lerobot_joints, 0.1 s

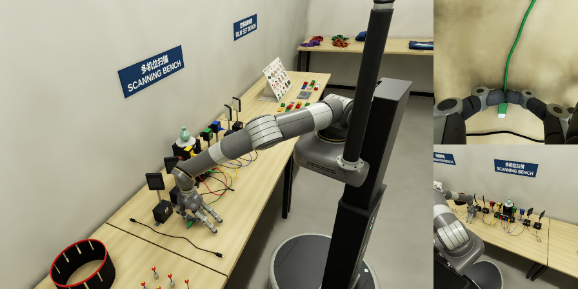R joints -79 79 -47 77 48 63 159, 456 492 7, -2 0 -100, -94 -34 2, 0, tips 0 -14 158, 30 121 160, 0 8 160, -30 120 161. Torso joints 875. Base. Camera -272 1027 956, 60 -60 -52, -74 -67 -8
{"j1.pos": -79.4, "j2.pos": 78.7, "j3.pos": -47.1, "j4.pos": 77.3, "j5.pos": 48.0, "j6.pos": 62.7, "j7.pos": 158.5, "grip.pos": 0, "thumb_x.pos": 0.0, "thumb_y.pos": -14.4, "thumb_z.pos": 157.7, "index_x.pos": 30.3, "index_y.pos": 121.4, "index_z.pos": 159.7, "middle_x.pos": 0.0, "middle_y.pos": 8.1, "middle_z.pos": 160.3, "ring_x.pos": -30.3, "ring_y.pos": 119.7, "ring_z.pos": 160.9, "t1.pos": 874.8, "forward.pos": 0.0, "left.pos": 0.0, "turn_left.pos": 0.0}

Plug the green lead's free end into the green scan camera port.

{"j1.pos": -80.1, "j2.pos": 77.5, "j3.pos": -48.1, "j4.pos": 78.2, "j5.pos": 47.5, "j6.pos": 63.9, "j7.pos": 158.0, "grip.pos": 0, "thumb_x.pos": 0.0, "thumb_y.pos": -11.5, "thumb_z.pos": 156.5, "index_x.pos": 30.3, "index_y.pos": 118.1, "index_z.pos": 162.8, "middle_x.pos": 0.0, "middle_y.pos": 3.0, "middle_z.pos": 157.6, "ring_x.pos": -30.3, "ring_y.pos": 117.3, "ring_z.pos": 163.4, "t1.pos": 875.3, "forward.pos": 0.1, "left.pos": 0.0, "turn_left.pos": 0.0}
